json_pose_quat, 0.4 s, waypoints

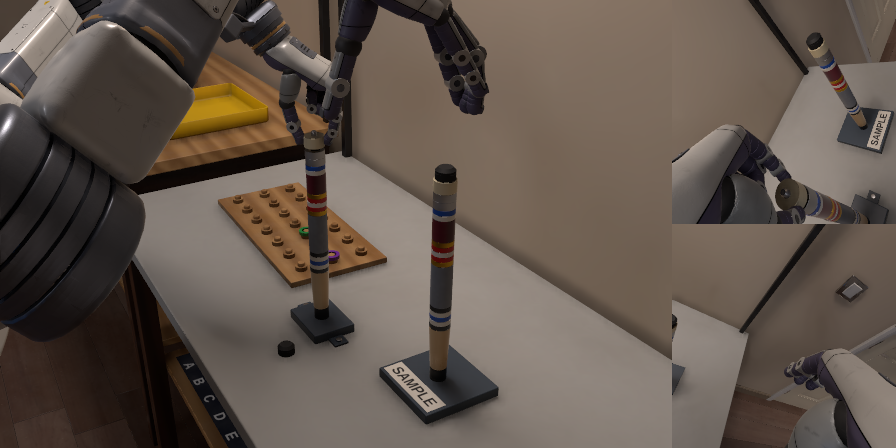R 556 -188 1226, 0 0 -100, 100 0 0, 96, tips 15 -12 123, 21 106 124, 4 106 125, -13 107 122, -28 104 102. L 543 209 1059, 0 1 -100, -94 33 1, 12, tips 16 -28 124, 16 -66 125, 7 -44 63, -10 -41 57, -22 -41 51. Base. Camera 386 -806 1424, 16 88 -44, 98 -19 -3
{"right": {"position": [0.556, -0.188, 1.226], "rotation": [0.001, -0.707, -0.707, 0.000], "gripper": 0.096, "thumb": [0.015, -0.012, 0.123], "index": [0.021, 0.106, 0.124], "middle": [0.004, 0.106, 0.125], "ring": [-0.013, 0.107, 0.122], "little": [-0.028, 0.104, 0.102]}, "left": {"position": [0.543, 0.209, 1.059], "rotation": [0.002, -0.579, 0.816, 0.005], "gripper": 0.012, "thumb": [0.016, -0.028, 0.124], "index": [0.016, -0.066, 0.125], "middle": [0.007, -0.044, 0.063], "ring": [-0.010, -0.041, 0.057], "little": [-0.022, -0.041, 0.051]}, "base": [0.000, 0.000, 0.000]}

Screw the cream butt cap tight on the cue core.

{"left": {"position": [0.544, 0.211, 1.058], "rotation": [0.002, -0.211, 0.977, 0.001], "gripper": 0.000, "thumb": [0.016, -0.045, 0.119], "index": [0.018, -0.048, 0.120], "ring": [-0.010, -0.043, 0.056], "little": [-0.021, -0.041, 0.051]}}
